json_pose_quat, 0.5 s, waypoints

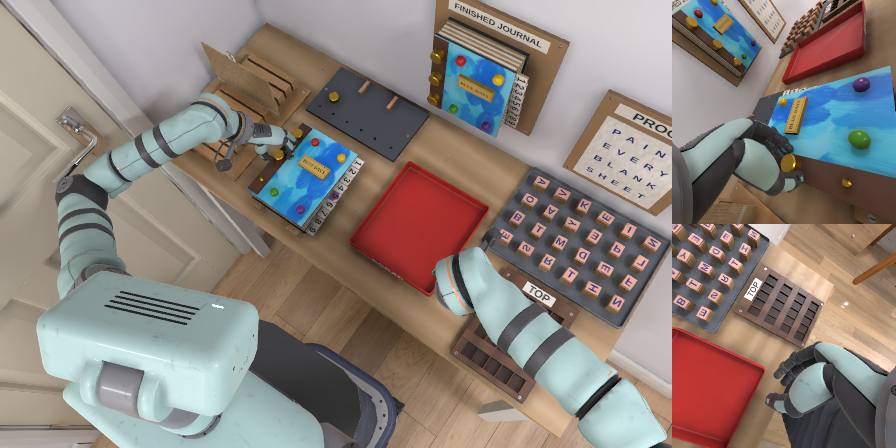R 391 -157 168, 28 65 -71, -28 -65 -70, 19, tips 12 24 104, 20 55 105, 5 56 105. L 484 280 61, -1 1 -100, -75 66 2, 26, tips 14 -21 104, 20 -59 105, 5 -58 105. Base. Camera 163 -223 1029, 24 29 -92, 54 -83 -12
{"right": {"position": [0.391, -0.157, 0.168], "rotation": [0.373, -0.905, 0.187, -0.078], "gripper": 0.019, "thumb": [0.012, 0.024, 0.104], "index": [0.020, 0.055, 0.105], "middle": [0.005, 0.056, 0.105]}, "left": {"position": [0.484, 0.280, 0.061], "rotation": [0.004, 0.411, -0.912, -0.008], "gripper": 0.026, "thumb": [0.014, -0.021, 0.104], "index": [0.020, -0.059, 0.105], "middle": [0.005, -0.058, 0.105]}, "base": [0.000, 0.000, 0.000]}

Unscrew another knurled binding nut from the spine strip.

{"right": {"position": [0.392, -0.157, 0.168], "gripper": 0.020, "thumb": [0.012, 0.023, 0.104], "index": [0.020, 0.056, 0.106]}, "left": {"position": [0.485, 0.280, 0.063], "rotation": [0.005, -0.123, -0.992, -0.004], "gripper": 0.020, "thumb": [0.013, -0.024, 0.105], "index": [0.020, -0.053, 0.105], "middle": [0.005, -0.053, 0.106]}}
